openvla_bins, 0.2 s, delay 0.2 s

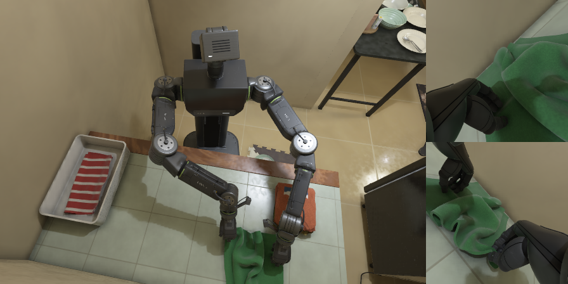R 70 369 950, -2 53 85, 2 85 -53, 0, tips 15 34 103, 16 49 106, 3 45 104, -11 42 103, -23 43 92. L 242 448 938, -2 46 89, 15 -88 46, 17, tips 13 -25 104, 17 -55 105, 3 -54 105, -10 -50 102, -24 -51 92. Base. Camera 1909, 2 -46 -89

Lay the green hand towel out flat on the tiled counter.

115 122 129 127 130 131 0 128 129 127 128 127 127 128 128 128 128 127 128 128 127 128 128 128 128 128 128 128 55 128 128 128 128 128 128 128 128 128 128 128 128 128 128 128 128 128 128
